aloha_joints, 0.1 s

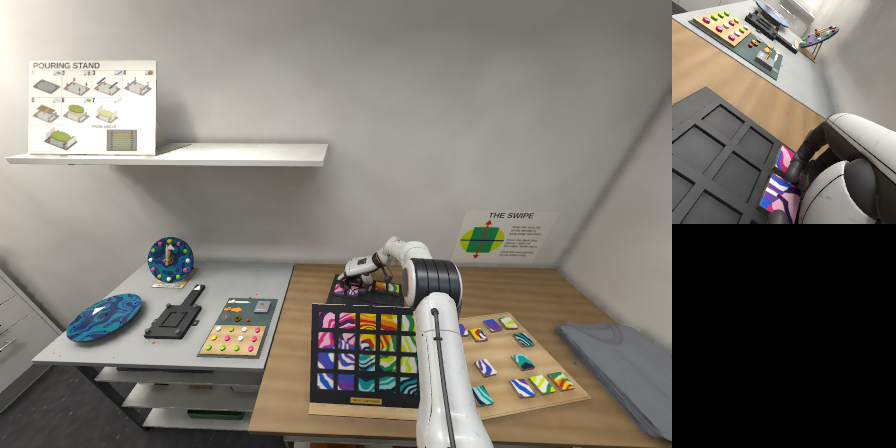R joints 5 55 67 29 72 -129, 758 99 26, 4 8 -100, 20 98 8, 22, tips 25 37 155, 24 97 157, 9 64 89, -14 61 79, -31 59 72. Torso joints 500. Base. Camera 33 159 792, 87 2 -50, 3 -100 0
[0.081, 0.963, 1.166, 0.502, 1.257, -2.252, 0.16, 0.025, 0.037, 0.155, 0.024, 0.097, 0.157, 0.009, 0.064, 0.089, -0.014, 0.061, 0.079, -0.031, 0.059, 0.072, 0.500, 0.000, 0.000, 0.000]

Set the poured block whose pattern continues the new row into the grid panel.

[0.082, 0.966, 1.167, 0.501, 1.256, -2.253, 0.05, 0.025, 0.039, 0.154, 0.024, 0.094, 0.156, 0.009, 0.064, 0.089, -0.014, 0.062, 0.079, -0.031, 0.059, 0.072, 0.500, 0.000, 0.000, 0.000]
